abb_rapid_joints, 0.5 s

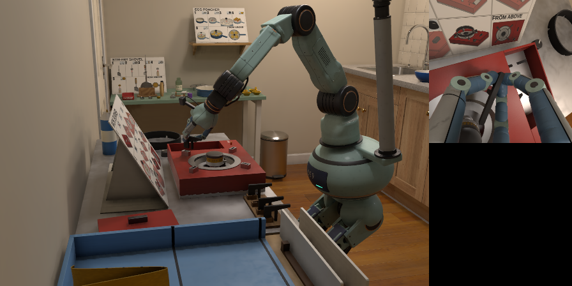R joints -17 23 97 123 -50 16, 566 23 134, 40 -50 -77, -78 -63 1, 2, tips 0 -12 146, 6 4 145, -5 5 144. Torso joints 180. Base. Camera 917 1371 535, -30 -91 -29, -95 31 0
MoveAbsJ [-17.5,22.6,96.7,123.1,-49.8,16.0], vmax, fine, tool0;
g_MoveTo 1.6;
Set_thumb [0.0,-12.3,146.3];
Set_index [5.7,4.4,145.4];
Set_middle [-4.9,4.9,144.3];
Set_torso [180.0];
Set_base [0.0,0.0,0.0];

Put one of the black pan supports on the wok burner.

MoveAbsJ [-17.0,23.5,97.3,122.0,-48.0,17.8], vmax, fine, tool0;
g_MoveTo 14.5;
Set_thumb [-1.0,9.0,133.3];
Set_index [-12.5,-13.2,128.4];
Set_middle [15.3,-8.9,127.5];
Set_base [0.0,-0.1,0.0];
